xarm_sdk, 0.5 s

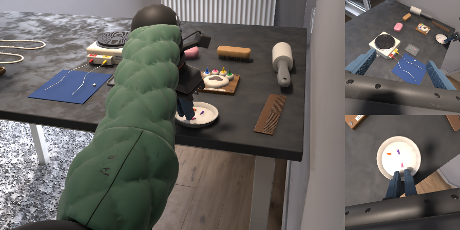R 859 46 32, 32 14 -94, 41 -91 0, 10. L 605 438 270, 81 -16 -56, -25 -97 -8, 110. Camera 569 -603 444, 32 80 -51, 92 -39 -4
right.set_servo_cartesian([858.8, 46.4, 32.4, -179.9, -20.2, 23.9])
right.set_gripper_position(77)
left.set_servo_cartesian([604.6, 438.1, 270.1, -172.0, -55.7, -20.9])
left.set_gripper_position(850)

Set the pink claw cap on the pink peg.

right.set_servo_cartesian([877.7, 53.5, 25.5, -180.1, -20.0, 22.7])
left.set_servo_cartesian([604.7, 438.6, 269.9, -172.1, -55.6, -20.8])
